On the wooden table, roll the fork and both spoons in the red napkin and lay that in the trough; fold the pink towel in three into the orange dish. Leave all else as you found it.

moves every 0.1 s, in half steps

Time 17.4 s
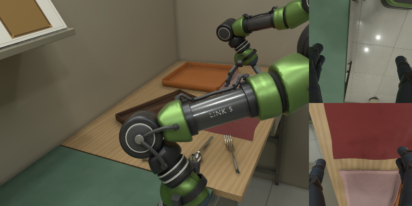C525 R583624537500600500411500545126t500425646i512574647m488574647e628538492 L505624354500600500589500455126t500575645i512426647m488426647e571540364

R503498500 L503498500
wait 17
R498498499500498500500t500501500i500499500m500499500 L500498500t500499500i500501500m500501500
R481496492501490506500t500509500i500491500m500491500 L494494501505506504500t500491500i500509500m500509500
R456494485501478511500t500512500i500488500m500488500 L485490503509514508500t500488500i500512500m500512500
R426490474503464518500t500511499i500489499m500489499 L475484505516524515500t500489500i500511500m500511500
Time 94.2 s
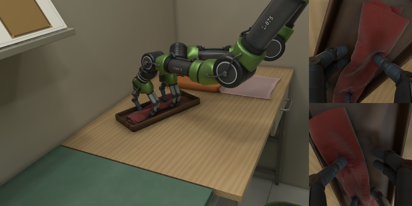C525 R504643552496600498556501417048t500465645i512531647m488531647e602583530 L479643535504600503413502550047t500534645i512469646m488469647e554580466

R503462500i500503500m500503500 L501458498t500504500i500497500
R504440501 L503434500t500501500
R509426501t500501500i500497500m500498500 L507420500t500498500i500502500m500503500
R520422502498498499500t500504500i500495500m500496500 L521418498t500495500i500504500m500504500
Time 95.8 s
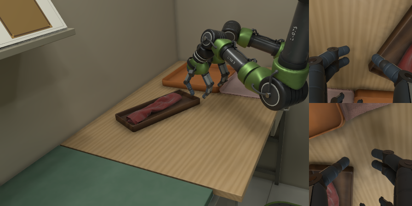C525 R559629562499600499571500430040t500471645i512528646m488528646e649595525 L537628533501600501415500553040t500530645i512472646m488472647e584593447

R619532519501488498500 L623534493499502502500
R597532515502490497500 L602532495
R575528512501492498500 L580528495
R547518507 L550518496
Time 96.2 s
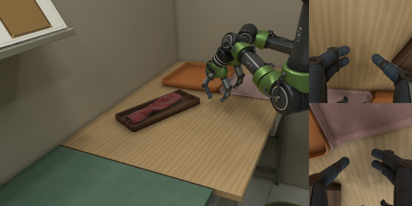C525 R575634565500600499575500434040t500471645i512528646m488528646e664594518 L553633532500600500415500553040t500530645i512472646m488472647e589595441

hold
hold
hold
hold
B500498500
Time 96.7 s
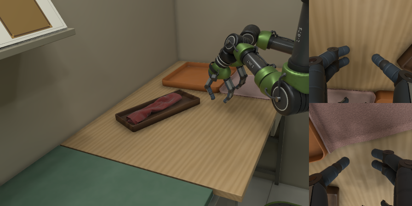C525 R577634565500600499575500434040t500471645i512528646m488528646e666593516 L555634532500600500415500553040t500530645i512472646m488472647e590595440

B500491500
B500479500
B501465500
B501454500
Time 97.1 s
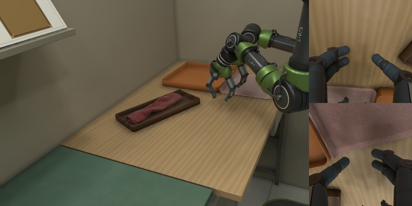C525 R580634571500600500575500434040t500471645i512528646m488528646e670593523 L558634537501600501415500553040t500530645i512472646m488472647e594595446

B501445500
B501440500
B501437500
R502498497 B501437500
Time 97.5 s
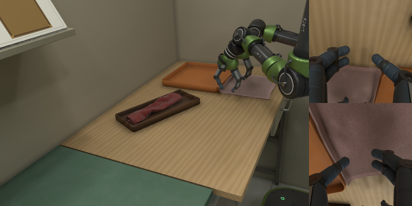C525 R592634593500600499575500434040t500471645i512528646m488528646e682593543 L571634559500600500415500553040t500530645i512472646m488472647e605595467

B501440500
B501445500
B500454500
B500464500
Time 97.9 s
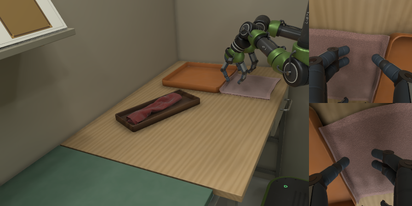C525 R604635613500600499575500434040t500471645i512528646m488528646e693593563 L582634580500600500415500553040t500530645i512472646m488472647e617595487

B500477500
B501489500
R497498493501500498500
hold
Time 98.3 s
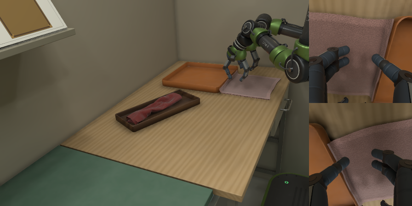C525 R607634618500600499575500434040t500471645i512528646m488528646e696593569 L585634585500600500415500553040t500530645i512472646m488472647e620595492

hold
hold
hold
hold
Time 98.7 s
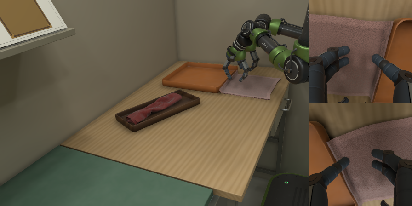C525 R607634618500600499575499434040t500471645i512528646m488528646e696593569 L585634584500600500415500553040t500530645i512472646m488472647e619595493

hold
hold
hold
hold
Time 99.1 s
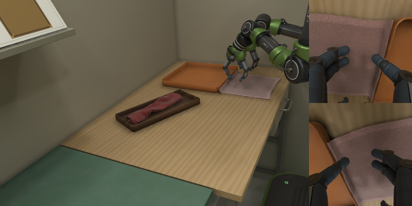C525 R607634618500600499575499434040t500471645i512528646m488528646e696593569 L585634585500600500415500553040t500530645i512472646m488472647e620595493

hold
R498514496500498500500 L499516494
R495530494500496500500 L497534490
R491546491502494501500 L495548489
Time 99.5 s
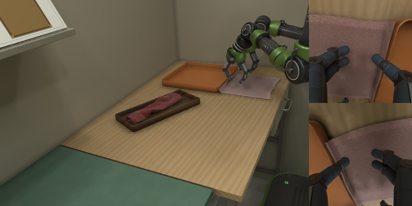C525 R606636618500600499576499435040t500471645i512528646m488528646e696593569 L585636584500600500415500553040t500530645i512472646m488472647e620595492

R491550491502494501500 L497552490
R496548492 L497548493
R499540494 L499542494
R502526497 L500528497
